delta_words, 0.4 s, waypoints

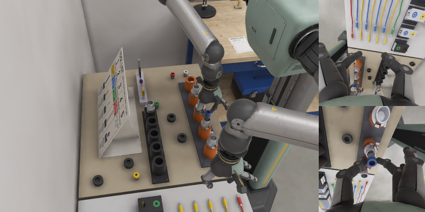R 210 920 796, 8 100 1, 88 -7 48, 19, tips 0 -19 144, 23 79 145, 0 17 146, -23 81 144. L 193 817 423, 1 100 1, -97 1 -24, 46, tips 0 33 145, 23 -102 129, 0 -31 146, -23 -102 129. Base. Camera 1951, 1 74 67, 100 -1 0

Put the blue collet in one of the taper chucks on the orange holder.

R down 23 tipaway 0 close 15t500512496i500500500m500482493r500500500 L near 1 close 1t500500500i500500500m500500500r500500500 B500500500
